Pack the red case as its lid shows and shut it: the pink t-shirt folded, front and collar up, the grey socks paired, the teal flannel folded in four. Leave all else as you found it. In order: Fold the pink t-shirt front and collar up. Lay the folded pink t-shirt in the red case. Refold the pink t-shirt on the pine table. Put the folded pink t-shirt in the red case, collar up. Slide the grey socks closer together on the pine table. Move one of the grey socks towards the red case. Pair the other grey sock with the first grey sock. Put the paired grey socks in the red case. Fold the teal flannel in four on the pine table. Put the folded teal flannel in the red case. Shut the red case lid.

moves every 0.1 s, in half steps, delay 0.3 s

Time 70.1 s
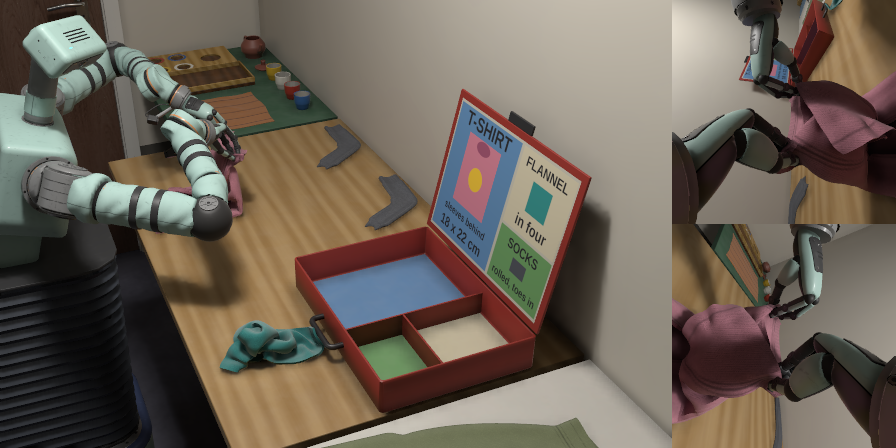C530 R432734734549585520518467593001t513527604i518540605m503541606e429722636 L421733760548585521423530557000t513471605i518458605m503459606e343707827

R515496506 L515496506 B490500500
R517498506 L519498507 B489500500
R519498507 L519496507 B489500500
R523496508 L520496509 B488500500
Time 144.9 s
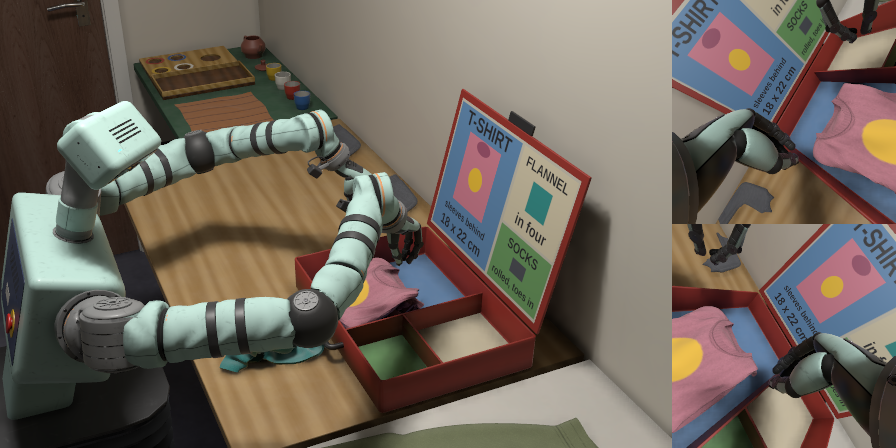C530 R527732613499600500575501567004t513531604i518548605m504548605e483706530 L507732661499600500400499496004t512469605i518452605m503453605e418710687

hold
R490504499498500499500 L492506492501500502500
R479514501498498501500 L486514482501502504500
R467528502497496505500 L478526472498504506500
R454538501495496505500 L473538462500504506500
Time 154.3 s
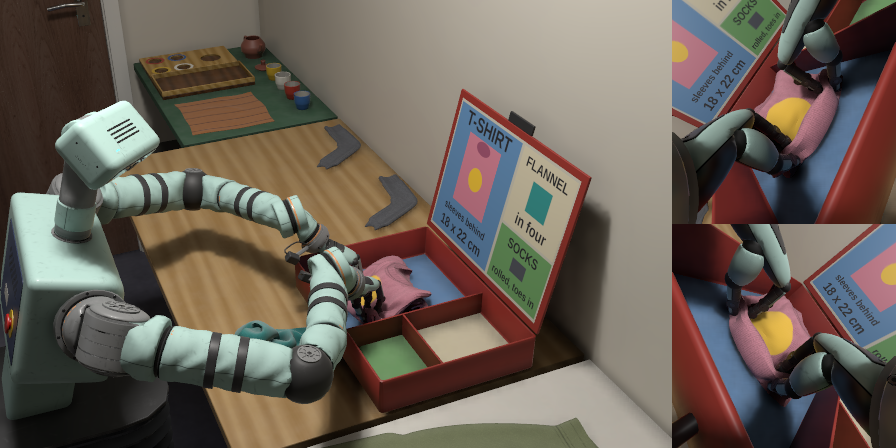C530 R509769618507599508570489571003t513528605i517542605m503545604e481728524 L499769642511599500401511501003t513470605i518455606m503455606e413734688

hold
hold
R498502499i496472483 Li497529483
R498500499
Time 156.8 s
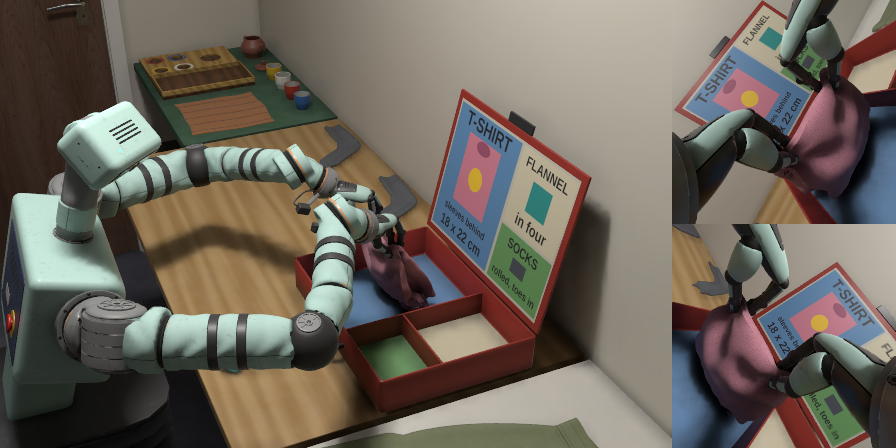C530 R523732623531593518564465569002t514530605i518544606m506546605e483713526 L513732648535593511406535503002t513469605i518454606m501455605e418718688

R504488501502500492500 L505486503504500493500
R500494500
hold
hold
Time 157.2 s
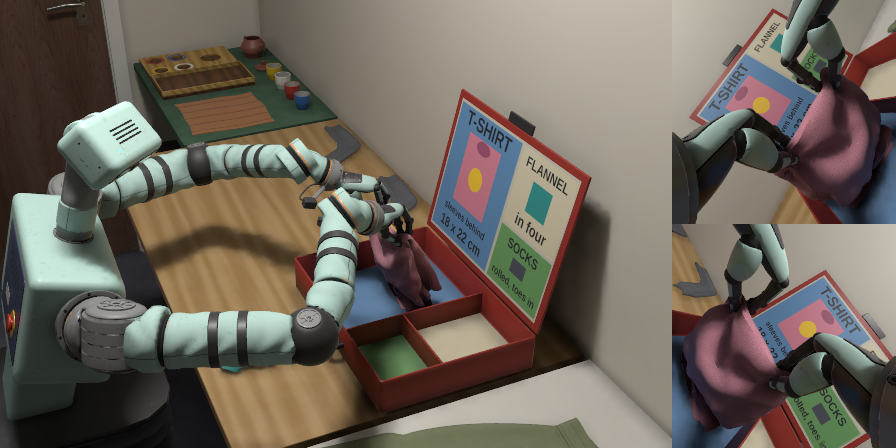C530 R527728624538590520561459568002t514530605i518544606m506546605e483713527 L516728650541590513409541505002t513469605i518454606m501455605e418718687

hold
hold
hold
hold
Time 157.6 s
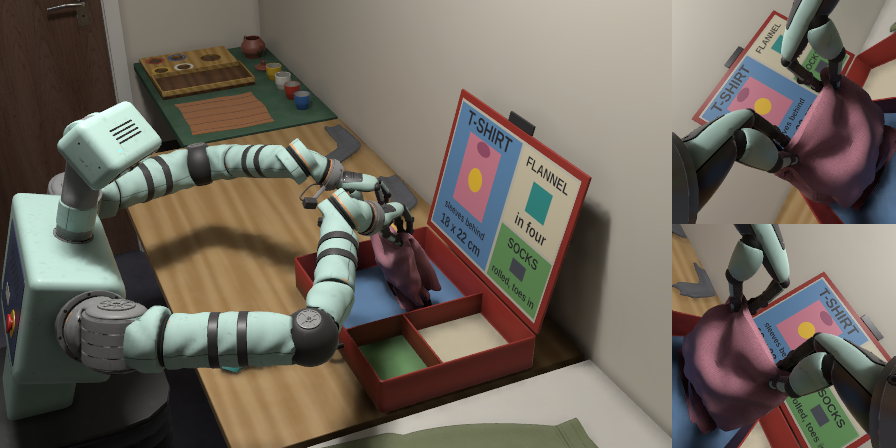C530 R527728624538590520561459568002t514530605i518544606m506546605e483713527 L516728650541590513409541505002t513469605i518454606m501455605e418718687

R498496499
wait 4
R500488500 L500488500
R502478501 L502478501
R504466501 L504466501
R507460504 L507460504
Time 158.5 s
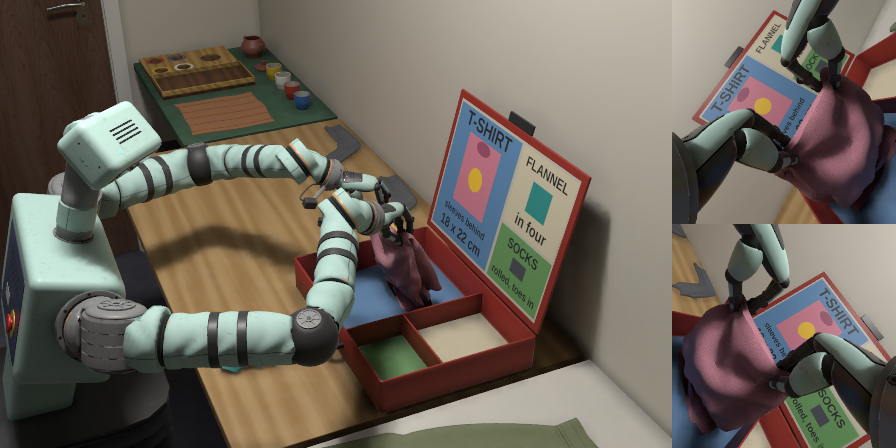C530 R527727624538590520561459568002t514530605i518544606m506546605e483713528 L516727650541590513409541505002t513469605i518454606m501455605e418717687

R511462505 L509462504
R513466505 L513466505
R517474506 L517474506
R521482507 L521482507
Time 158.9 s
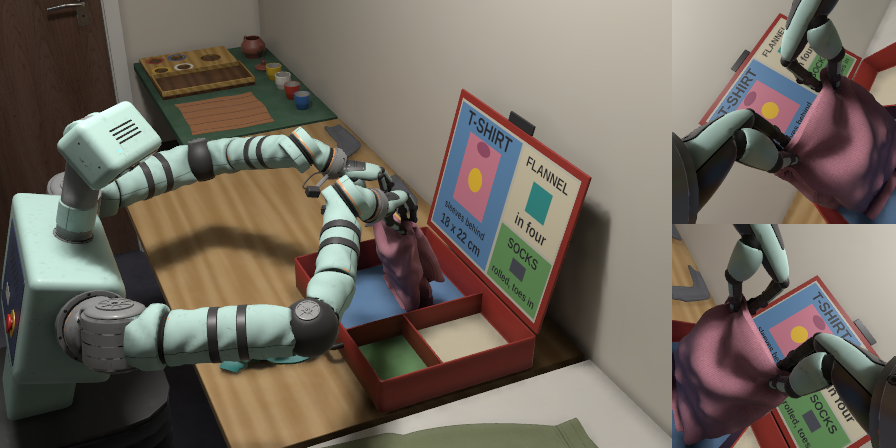C530 R529720625538590520561459568002t514530605i518544606m506546605e483709530 L518720651541590513409541505002t513469605i518454606m501455605e420713686

R524488510 L524486510
R526490511 L526488513
R520490509 L522490510
R515492506 L515492506
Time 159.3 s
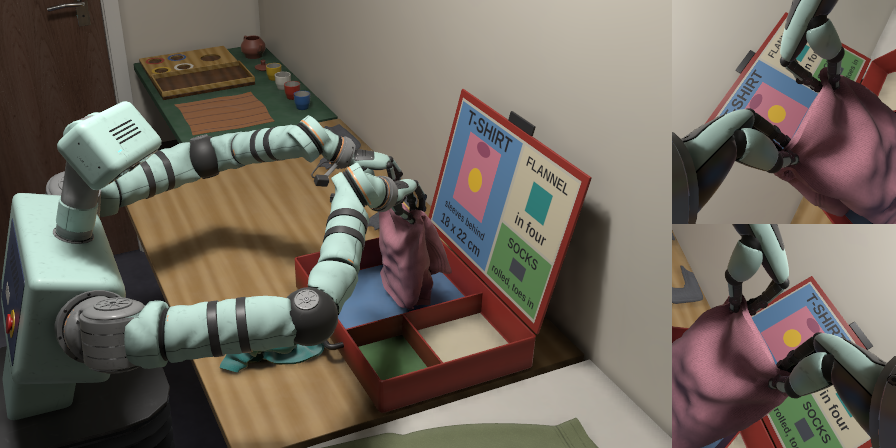C530 R534717627538590520561459568002t514530605i518544606m506546605e483707534 L523716653541590513409541505002t513469605i518454606m501455605e423711682

hold
R498494499 L498496499
hold
hold
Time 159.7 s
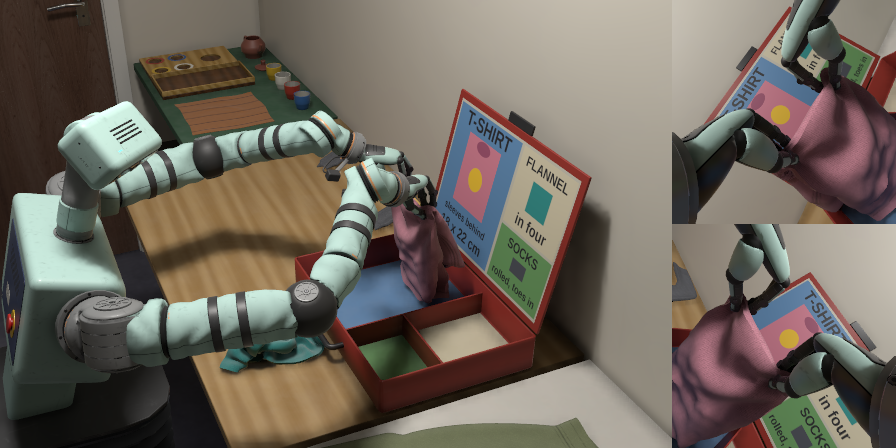C530 R538716629538590520561459568002t514530605i518544606m506546605e482706537 L528716654541590513409541505002t513469605i518454606m501455605e425710680

hold
hold
hold
hold
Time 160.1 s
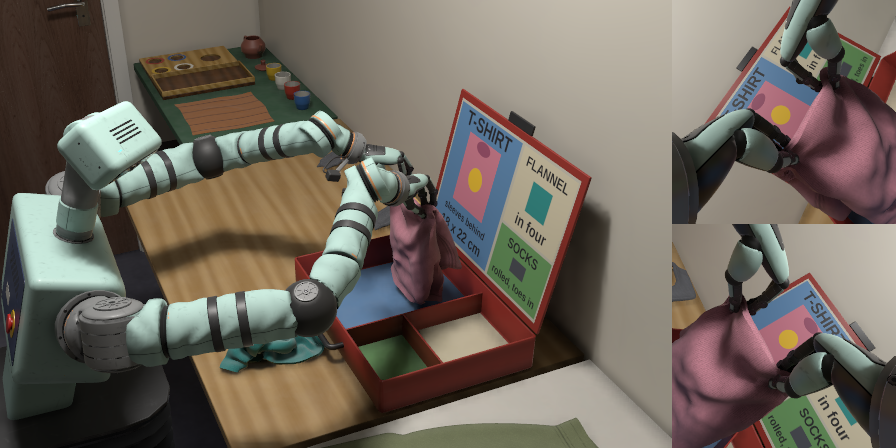C530 R538716629538590520561459568002t514530605i518544606m506546605e482706537 L528716654541590513409541505002t513469605i518454606m501455605e425710680

hold
hold
hold
hold
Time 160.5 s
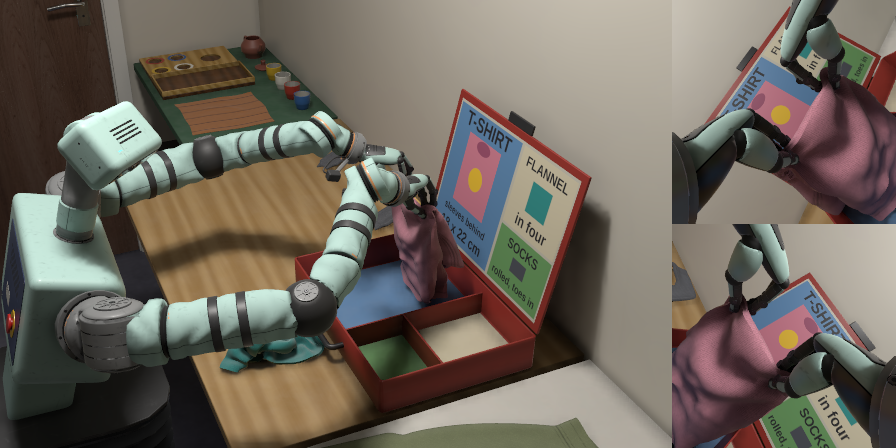C530 R538716629538590520561459568002t514530605i518544606m506546605e482706537 L528716654541590513409541505002t513469605i518454606m501455605e425710680

hold
hold
hold
hold
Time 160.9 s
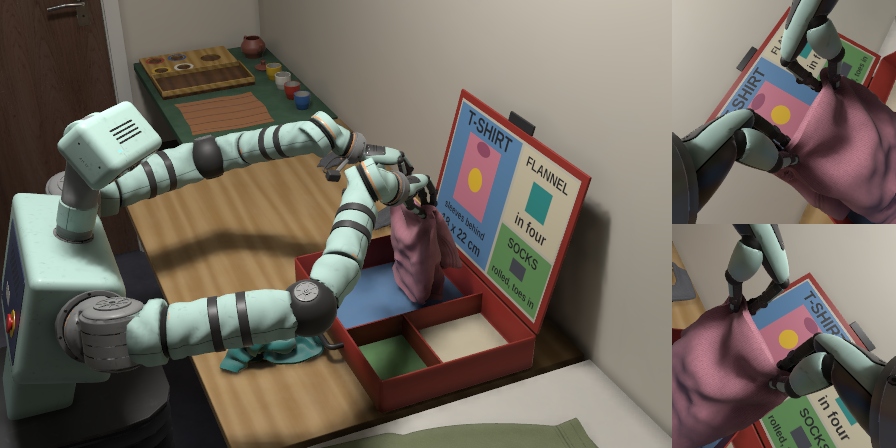C530 R538716629538590520561459568002t514530605i518544606m506546605e482706537 L528716654541590513409541505002t513469605i518454606m501455605e425710680

hold
hold
hold
hold
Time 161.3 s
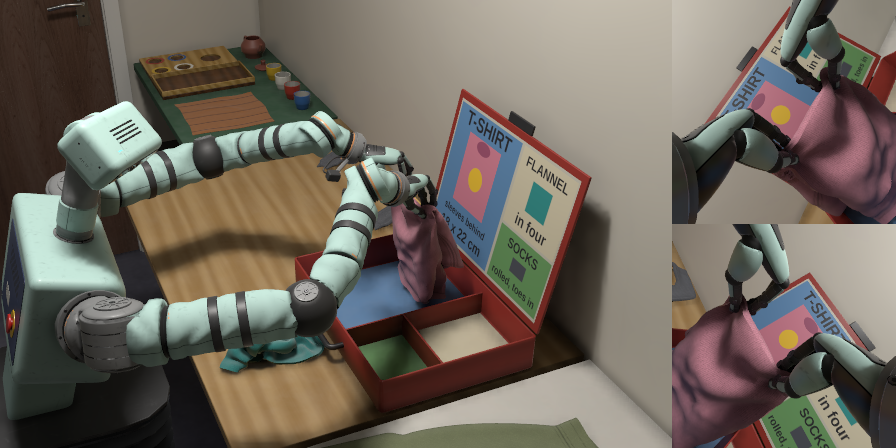C530 R538716629538590520561459568002t514530605i518544606m506546605e482706537 L528716654541590513409541505002t513469605i518454606m501455605e425710680

hold
hold
hold
hold
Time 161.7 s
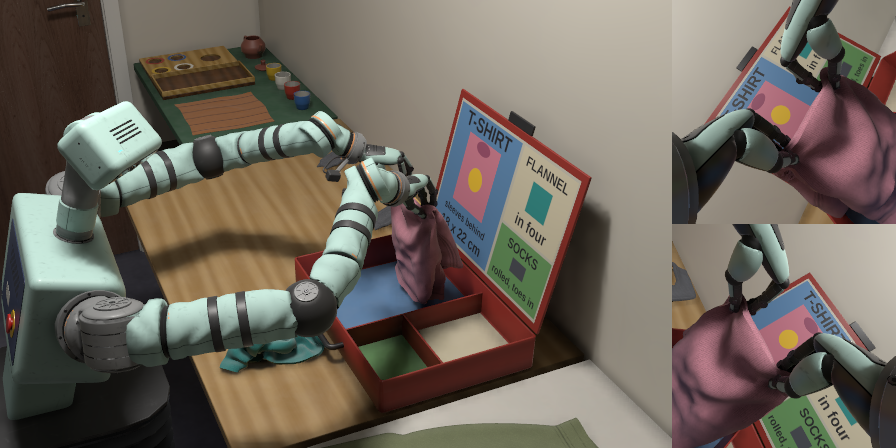C530 R538716629538590520561459568002t514530605i518544606m506546605e482706537 L528716654541590513409541505002t513469605i518454606m501455605e425710680

hold
hold
hold
hold
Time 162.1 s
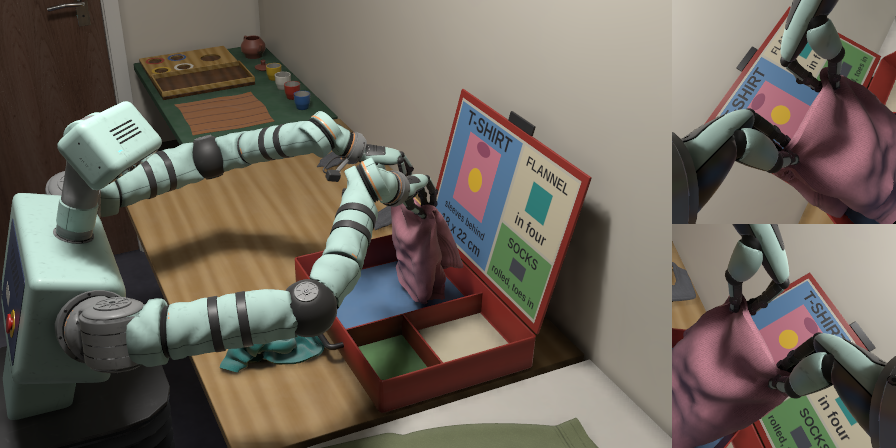C530 R538716629538590520561459568002t514530605i518544606m506546605e482706537 L528716654541590513409541505002t513469605i518454606m501455605e425710680

hold
hold
hold
hold
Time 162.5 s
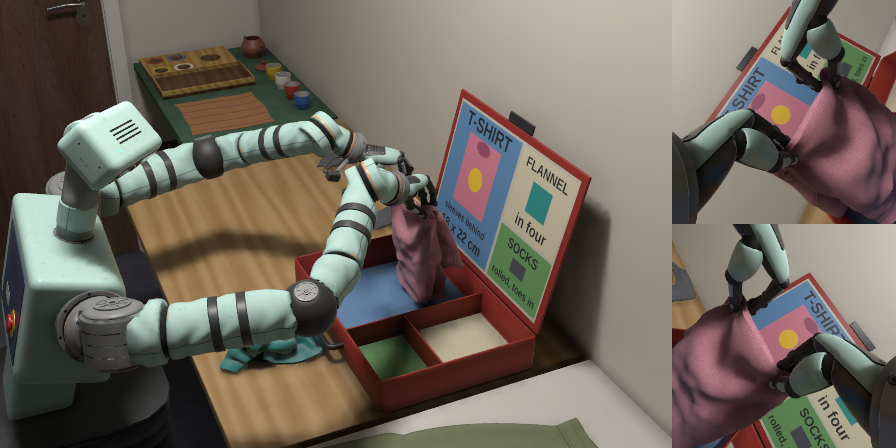C530 R538716629538590520561459568002t514530605i518544606m506546605e482706537 L528716654541590513409541505002t513469605i518454606m501455605e425710680

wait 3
R500490500 L499488502
R504482501 L503480503
R507472504 L507472504
R511466507 L509468504
R513470507 L513470507
R515478506 L514478508
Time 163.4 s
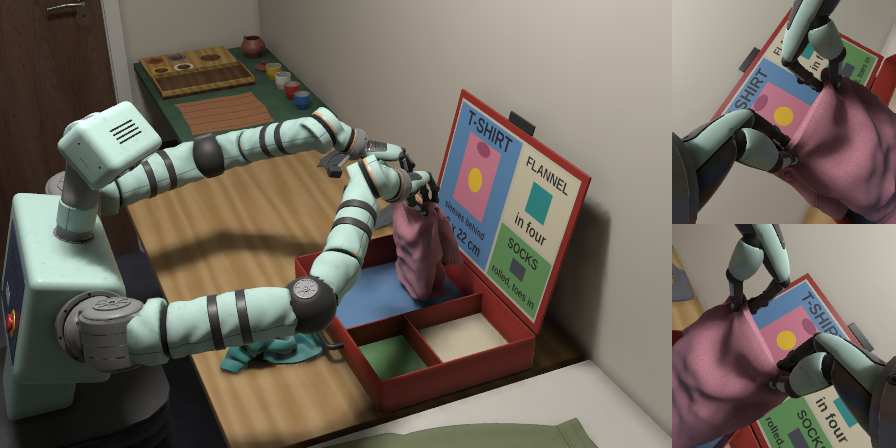C530 R540713630538590520561459568002t514530605i518544606m506546605e482704539 L529712655541590513409541505002t513469605i518454606m501455605e425708678

R521488507501502498500 L520486509501500498500
R524494510501500496500 L524494510501500496500
R528496511503500495500 L528498511
R530498512 L530500512501500496500
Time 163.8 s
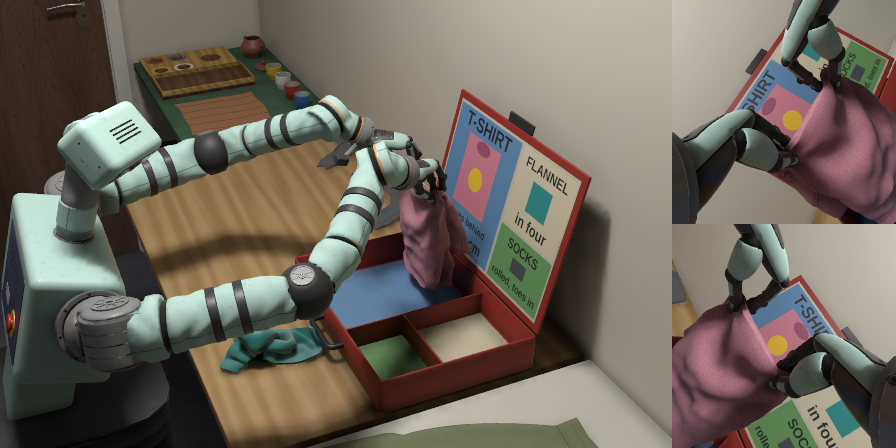C530 R544708632538590520561459567002t514530605i518544606m506546605e481702544 L533708657541590513409541505002t513469605i518454606m501455605e428704674

R525500508501500496500 L522500510
R515502506501500496500 L513498505502498494500
R503502503 L504502501
R494506498 L496508499
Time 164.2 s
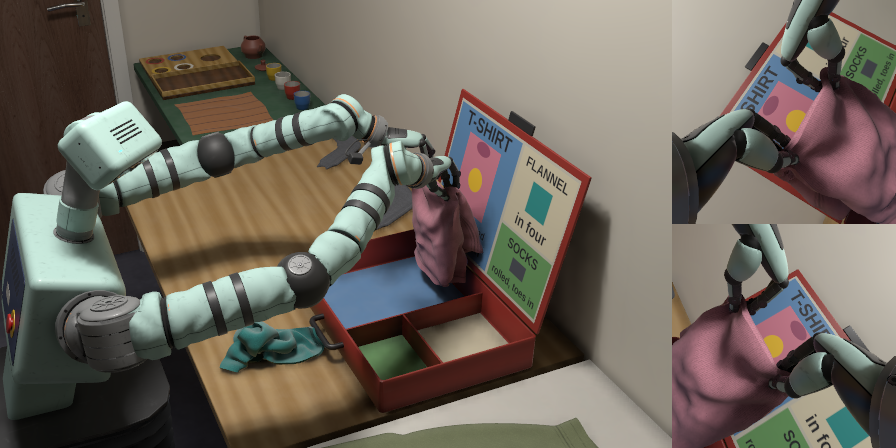C530 R551709634540589521560457567002t514530605i518544606m506546605e479701551 L540709660543589513410542505002t513469605i518454606m501455605e431703668

R489512495501500498500 L488512497
R486516492 L486516496
R486518492e506510485 L485518494
R483518494 L481518493
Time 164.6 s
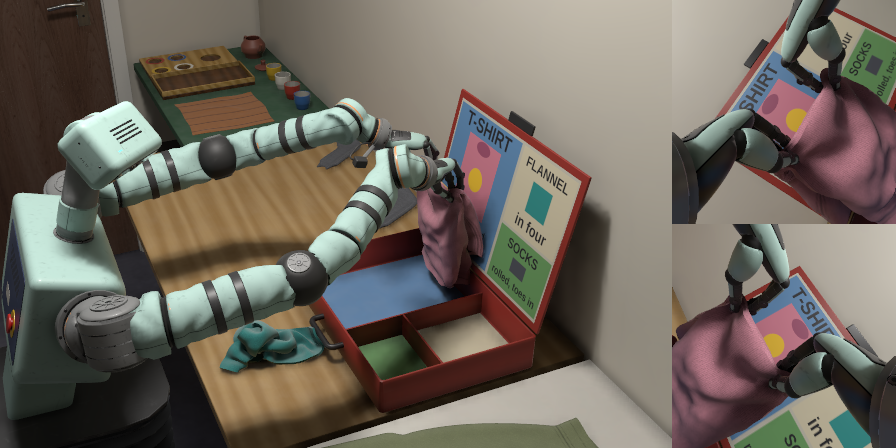C530 R552711635541589522560456567002t514530605i518544606m506546605e479703551 L541711660544589514410544504002t513469605i518454606m501455605e431704669

R476516490 L475516492e491512518
R470514488 L472514489
R467512485 L466512487
R463514484 L463514484
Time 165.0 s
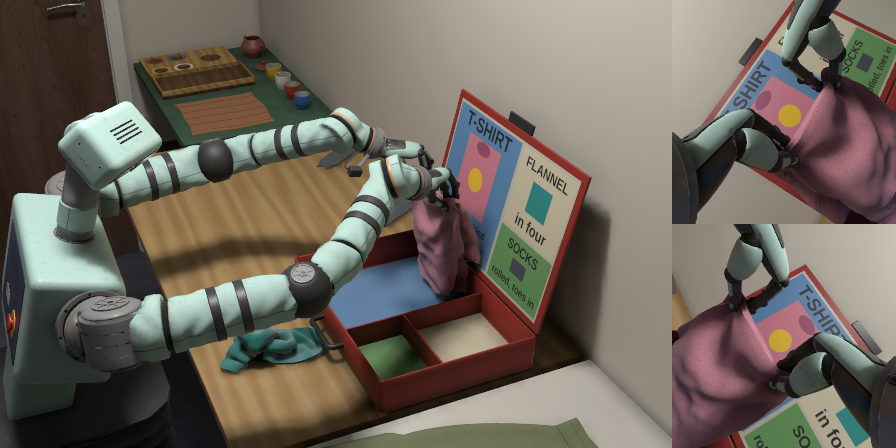C530 R548716633541588522560456567002t514530605i518544606m506546605e481705545 L537716659544588514410544504002t513469605i518454606m501455605e428708673

R461514484 L461514484
R461516484 L460516486
R463520484499500504500 L460520486499502504500
R462524486 L461524484498502506500
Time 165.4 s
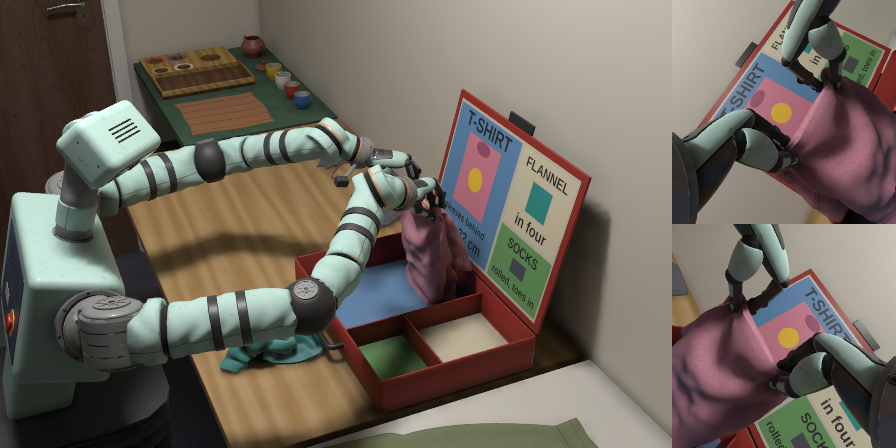C530 R541719630542588522560456567002t514530605i518544606m506546605e482708537 L530719656545588514411545504002t513469605i518454606m501455605e424712680

R461528484497500505500 L461528484498500506500
R461530484497500505500 L463532484498500506500
R463532484498500506500 L465532485497500505500
R466528487498500506500 L466528487
